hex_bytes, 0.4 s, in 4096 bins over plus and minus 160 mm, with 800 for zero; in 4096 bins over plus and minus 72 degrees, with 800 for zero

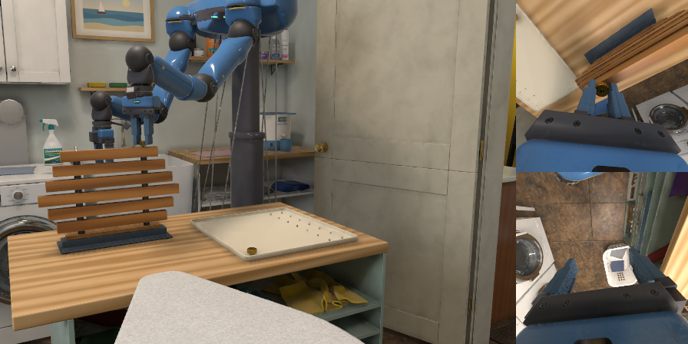R -570 239 1722, 0 100 0, 62 0 -79, 94. L -326 122 1324, 0 100 0, -97 0 24, 25. Base. Camera 1245, 0 16 99, 100 0 0

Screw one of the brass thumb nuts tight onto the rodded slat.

800800800800800800000807804800801802804939800800800
